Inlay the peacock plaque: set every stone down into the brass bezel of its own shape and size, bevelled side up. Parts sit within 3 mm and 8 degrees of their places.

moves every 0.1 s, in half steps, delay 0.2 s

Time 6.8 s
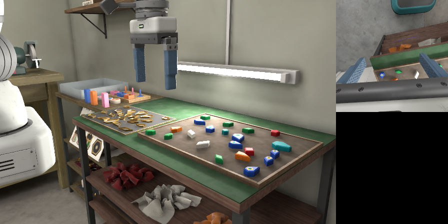C516 R489528393500600500446500584110e416413401

hold
B504500500
B513500500
B524500500
B535500500
B542500500
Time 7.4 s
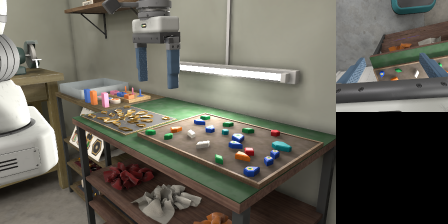C516 R492528395500600500446500584110e418413402

B546500500
B544500500
B539500499
B529500499
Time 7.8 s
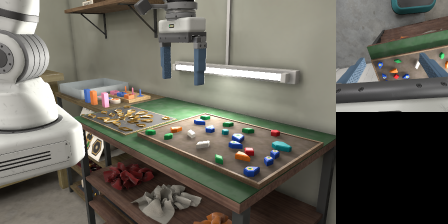C516 R506528404500600500446500584110e431413411

B517500499
hold
hold
hold
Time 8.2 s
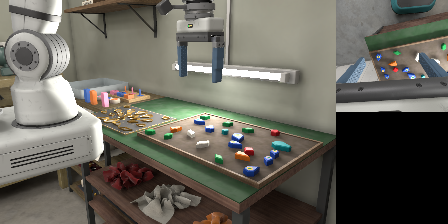C516 R515528410499600500446500584110e441413417

hold
R507508517500496500460 B500500500
R515518536500492500460
R528532558500488500460
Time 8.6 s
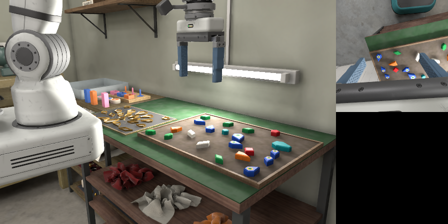C516 R515528410500600500446500584110e441413417

R536540573500486500460
R539546585500484500460
R542550592500482500460
R542552595502482499460
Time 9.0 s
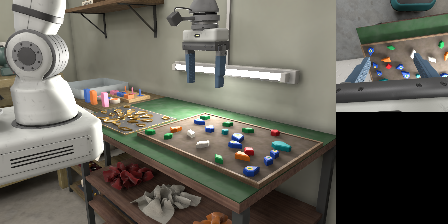C516 R520534421499600500439500579083e449415420

R542554595502482499466
R543554594502482499500
R543556594502482499500
R542558592502484499500
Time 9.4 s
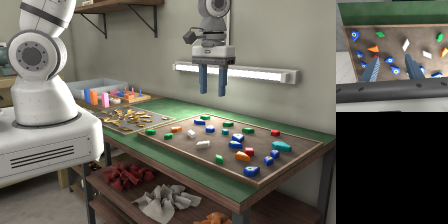C516 R529545440499600499430500571047e462420427

R541560591502484499500
R542562588500484500500
R540566586500482500500
R538570583502482499500
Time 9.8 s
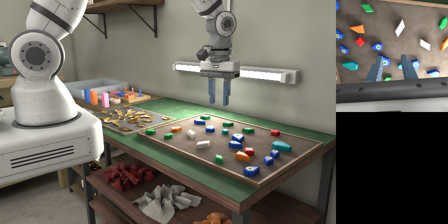C516 R537557458500600500422500563036e475429437

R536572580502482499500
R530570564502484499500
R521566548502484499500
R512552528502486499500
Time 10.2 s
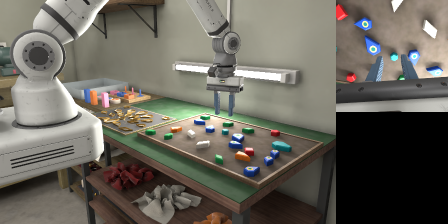C516 R545571475499600500415500553036e487441449

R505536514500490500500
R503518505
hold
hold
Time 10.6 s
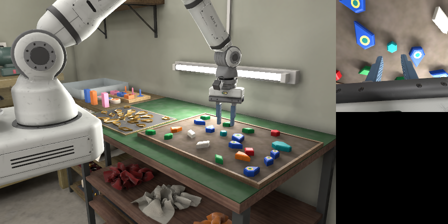C516 R547580480499600500411500545036e493450454

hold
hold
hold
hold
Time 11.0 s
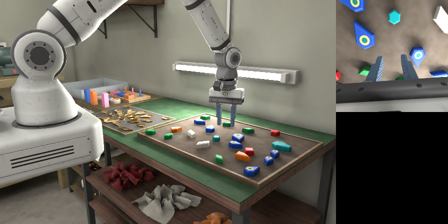C516 R547581480500600500411500545036e493451455

R490500485
R478500469
R463498447500502500500
R455498439500504500500
R454500434500504500500
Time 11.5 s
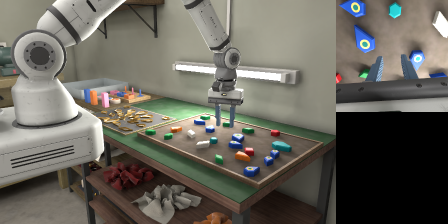C516 R545581477500600500411500545036e493450453

R459500441500504500500
R468500454
R478498469
hold
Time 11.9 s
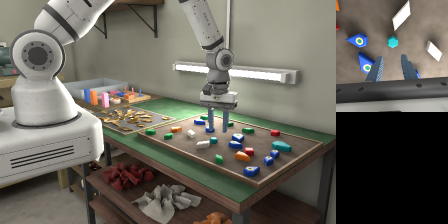C516 R537581465500600500412500547036e490444447

R497500495
hold
hold
R500498500
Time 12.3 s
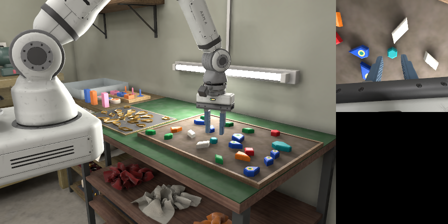C516 R534581461500600500412500548036e489442445

hold
hold
hold
R500498500
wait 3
R498510497500510500500
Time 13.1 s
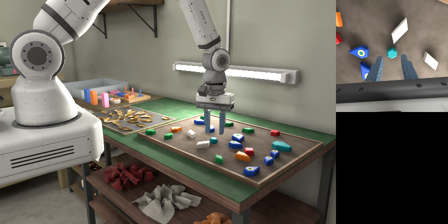C516 R534580461500600500412500548036e489442445

R495518493500520500500
R494526492500518500500
R497524495500510500500
R499520498
R500514500
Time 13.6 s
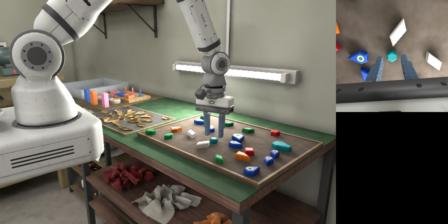C516 R533583460500600500417500556036e491443445

hold
R500502500
hold
R500500500500500500475
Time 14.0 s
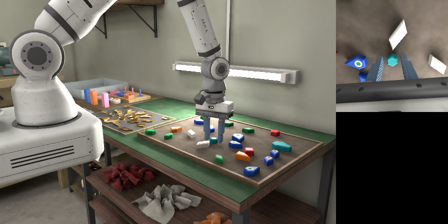C516 R533586460500600500418500557036e492446446

hold
hold
hold
hold
hold
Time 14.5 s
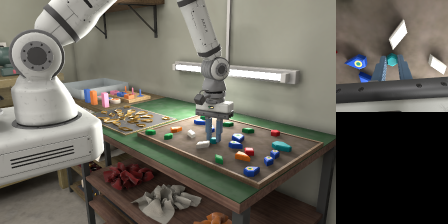C516 R533586460500600500418500557021e492446446

R500492500
R500480500
R491468508500498500500
R474458523
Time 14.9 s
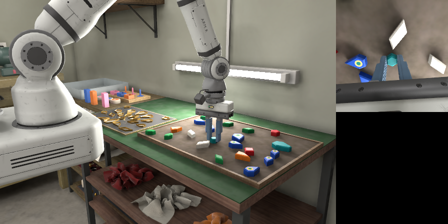C516 R533586460500600500418500557020e492445446

R452460543500496500500
R433468561500494500500
R419484573500492500500
R415494578500492500500
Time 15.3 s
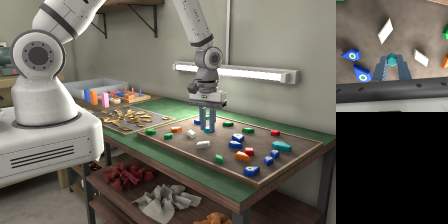C516 R527578466500600500417500555020e486440447

R415498578500492500500
R415500578501492502500
R415500578501492502500
R415500578501492502500
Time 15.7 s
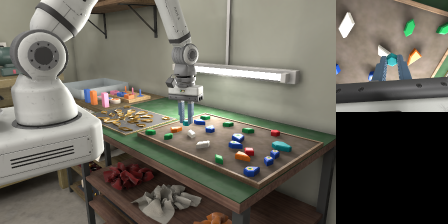C516 R510577481500600499414501551020e476436456

R415498578500492500500
R415500578500494500500
R414500577501494502500
R414500577501492502500
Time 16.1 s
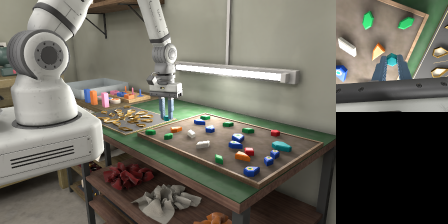C516 R494577497501600499411501546020e467435466

R415500578501492502500
R415500578501492502500
R415500578501492502500
R415498578503492501500
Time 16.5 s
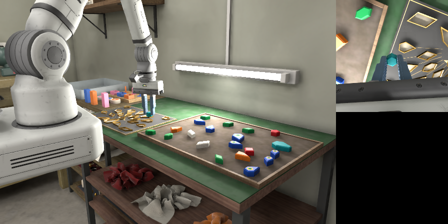C516 R477577512500600499409501541020e456435475

R414500577500492500500
R414502577500494500500
R423508571500494500500
R433514561501492502500
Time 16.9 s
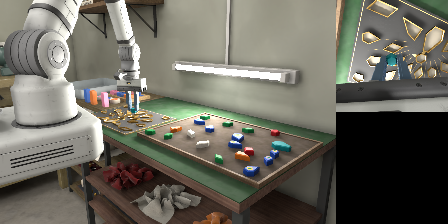C516 R460577527500600499407501536020e445437483

R450520544501492502500
R471522528
R486518512
R497510502500498500500
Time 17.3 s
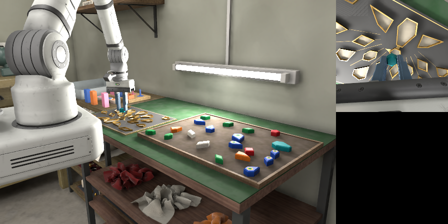C516 R448580539500600499405501532020e437442491

hold
hold
hold
R500508500
R502518499
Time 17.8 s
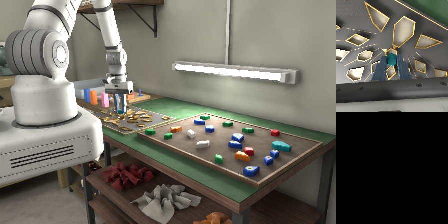C516 R447582539500600499405500531020e436444493

R502524499
R501520502503500501500
R500518500
R500514500
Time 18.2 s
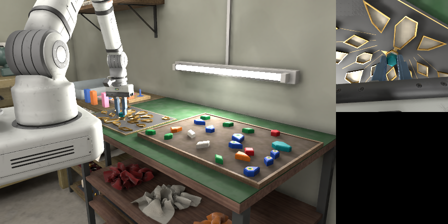C516 R447585539500600499405500531020e437446494

R500508500
hold
hold
R500502500500500500510
R500502500500500500509
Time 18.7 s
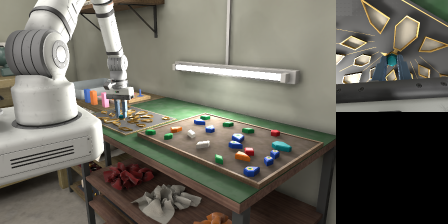C516 R447588539500600500405500531020e437448496

hold
hold
R500492500
R499478498
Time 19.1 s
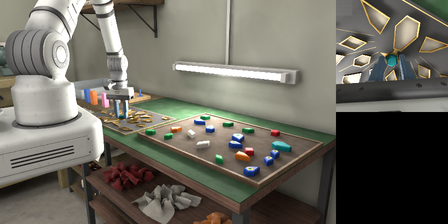C516 R447588539500600500405500531029e437448496

R511464495500502500500
R531452488500508500500
R562454477500514500500
R589464467498518501500
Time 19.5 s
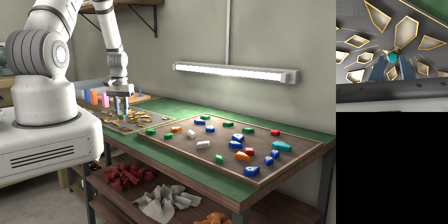C516 R448583539500600500405500532029e437445494

R609478461498520501504
R617490458500522500500
R617498458499522498500
R616500456499522498500
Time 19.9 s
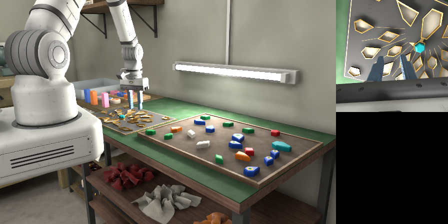C516 R466577532499600500410499544033e446440486

R617500458499522498500
R616500456500522500500
R614500457500522500500
R614500457499522498500
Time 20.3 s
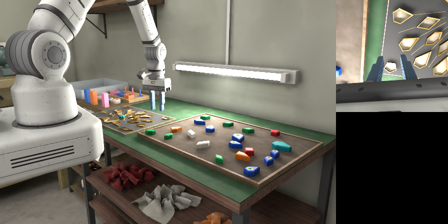C516 R490577524500600500418500557033e459441481

R616498456499522498500
R616498456501522497500
R615500459502522499500
R615500459500522500500
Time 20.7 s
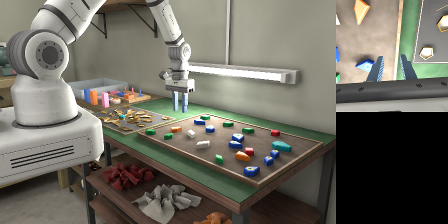C516 R512577515499600500427500569033e471444475

R614500457500522500500
R616500456499522498500
R606502460499522498500
R593508465499522498500
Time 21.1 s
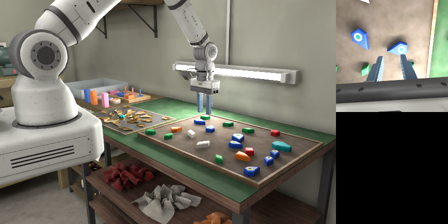C516 R535577507499600500439499579033e483450469

R569512474500520500500
R545516484500516500500
R520514494499510498500
R506510498
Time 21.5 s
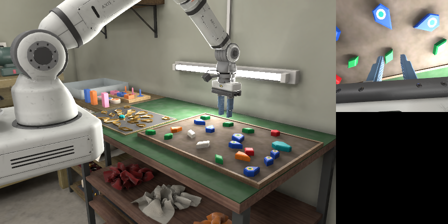C516 R552579501499600500451500587033e493458465

hold
hold
hold
R500514500
R500528500503500501500
